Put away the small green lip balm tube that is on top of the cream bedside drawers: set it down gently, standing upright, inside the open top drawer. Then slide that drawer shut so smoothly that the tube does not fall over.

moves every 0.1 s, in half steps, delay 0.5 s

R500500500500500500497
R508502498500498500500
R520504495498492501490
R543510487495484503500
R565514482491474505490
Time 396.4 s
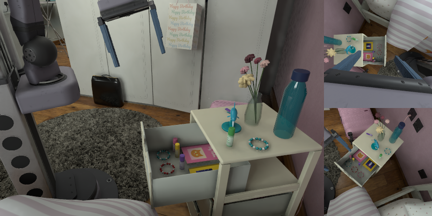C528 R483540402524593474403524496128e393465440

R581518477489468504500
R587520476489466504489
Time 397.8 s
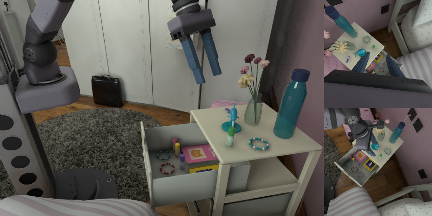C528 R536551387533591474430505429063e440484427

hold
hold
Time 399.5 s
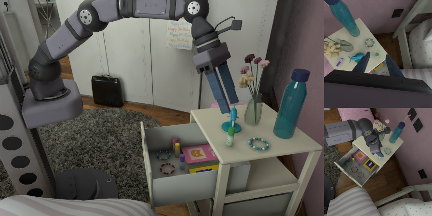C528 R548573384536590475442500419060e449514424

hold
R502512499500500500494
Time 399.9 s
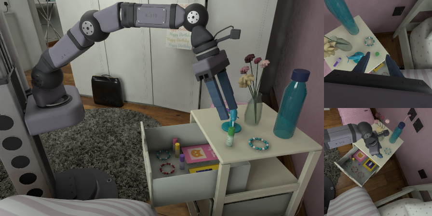C528 R547576384536590475442500419060e449518424

R511554496
R514558492
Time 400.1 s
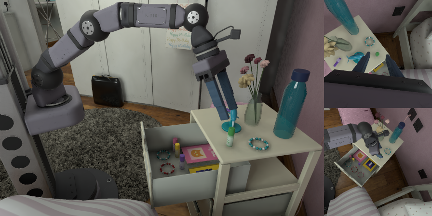C528 R547576384536590475442500419060e449518424

R515552489
R511540491
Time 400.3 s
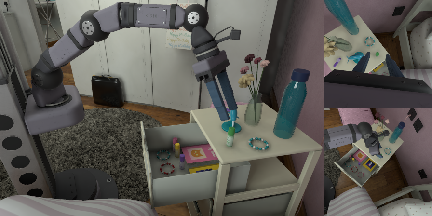C528 R548578384536590475442500419045e449518423

R508528493500500500497
R504514495
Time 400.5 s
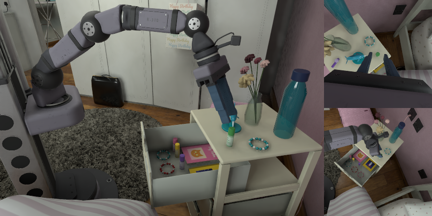C528 R549583384536590475442500419044e451520423

hold
hold
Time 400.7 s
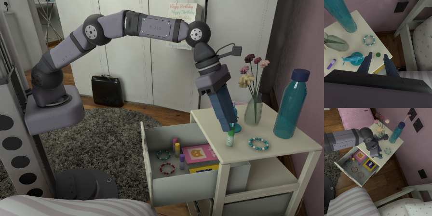C528 R550589383536590475442500419044e452523422

R500498500500500500460
hold
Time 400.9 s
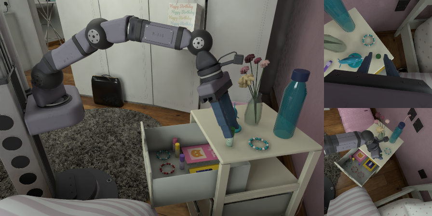C528 R551593382536590475442500419043e453525422

hold
hold
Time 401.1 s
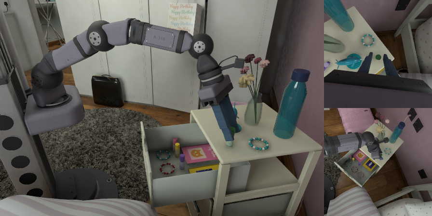C528 R552594381535590475442500419041e454525422

hold
hold
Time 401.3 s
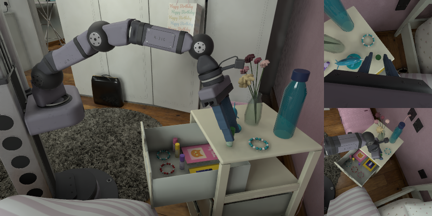C528 R552594381535590475442500419026e454525422

R500486500
R494468501
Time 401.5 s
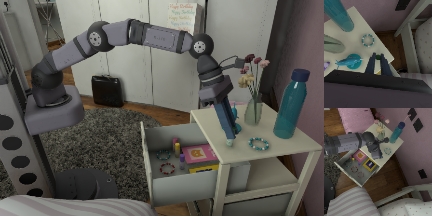C528 R552594381535590475442500419017e454525422

R470452503
R444450506
R423464506
R410490507
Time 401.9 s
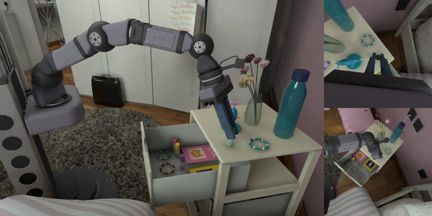C528 R552593381535590475442500419017e454525422

R404514508
R405534510
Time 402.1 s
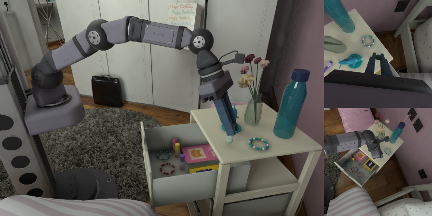C528 R549588382536590475442500419017e451521422

R426564507
R456590504
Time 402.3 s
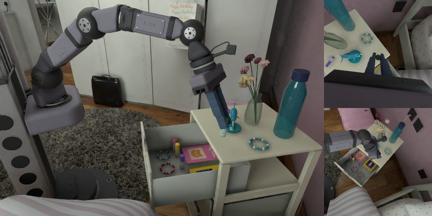C528 R541584382536590474442500419017e443511424

R483608503
R495610503
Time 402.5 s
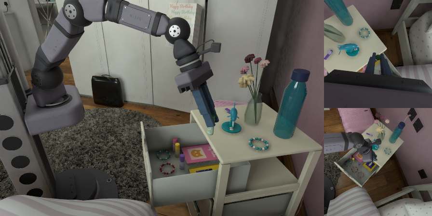C528 R531585383536590474442500419017e435503426

R498606501
R500600500
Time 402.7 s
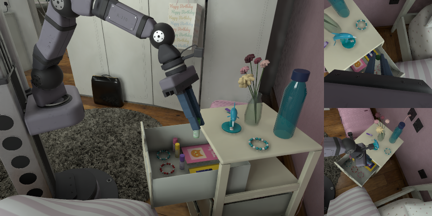C528 R522591384536590474442500419017e430499427

R500578500
R501552502
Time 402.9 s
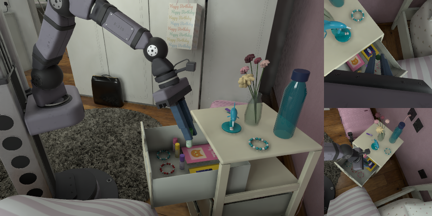C528 R520602384535590475442500419017e432501425

R501526502
R500510500
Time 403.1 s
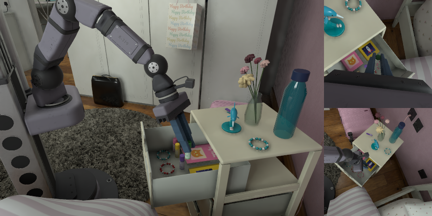C528 R519614384535590475442500419017e437505424

hold
hold
